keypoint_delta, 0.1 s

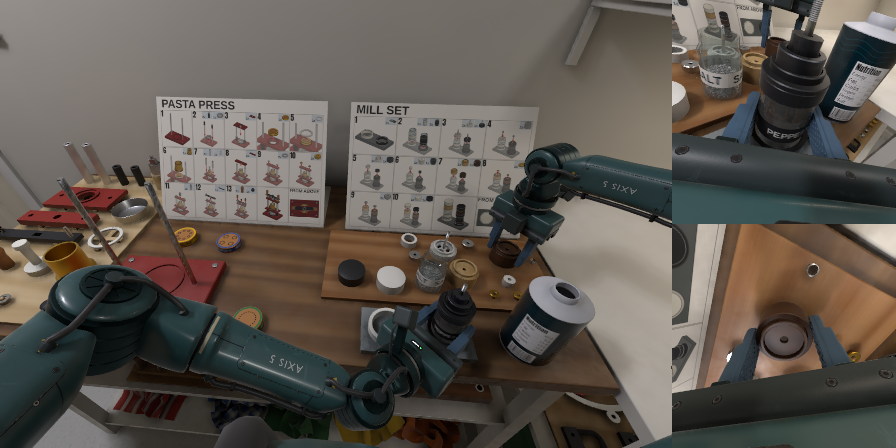R 364 453 452, 0 100 0, 54 0 -84, 55. L 189 437 275, 75 18 64, 65 0 -76, 51. Base. Camera 493, 0 64 77, 100 0 0

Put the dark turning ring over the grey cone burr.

R491466492505500492495500508 L500500500494500507506500493 B500500500
